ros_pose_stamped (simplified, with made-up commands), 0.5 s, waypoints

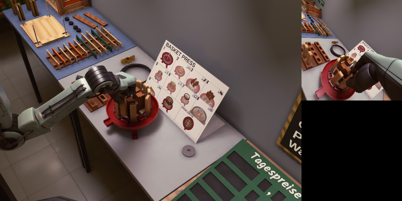R 473 145 205, 4 7 -100, 69 72 8, 1, tips 20 41 149, 22 67 150, 8 54 76, -13 52 68. Base. Camera 371 -740 1103, 17 68 -72, 97 -23 0
pose: {position: {x: 0.4734, y: 0.1445, z: 0.2050}, orientation: {x: 0.373, y: 0.927, z: 0.039, w: 0.006}}
gripper: {position: 0.0006}
thumb: {thumb_x: 0.0199, thumb_y: 0.0410, thumb_z: 0.1485}
index: {index_x: 0.0218, index_y: 0.0669, index_z: 0.1504}
middle: {middle_x: 0.0084, middle_y: 0.0544, middle_z: 0.0756}
ring: {ring_x: -0.0134, ring_y: 0.0516, ring_z: 0.0677}
base: {forward: 0.0000, left: 0.0000, turn_left: 0.000}

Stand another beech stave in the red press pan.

pose: {position: {x: 0.4682, y: 0.1384, z: 0.2047}, orientation: {x: 0.373, y: 0.927, z: 0.038, w: 0.005}}
gripper: {position: 0.0000}
thumb: {thumb_x: 0.0212, thumb_y: 0.0531, thumb_z: 0.1447}
index: {index_x: 0.0239, index_y: 0.0544, index_z: 0.1461}
middle: {middle_x: 0.0083, middle_y: 0.0544, middle_z: 0.0754}
base: {forward: 0.0001, left: 0.0000, turn_left: 0.000}
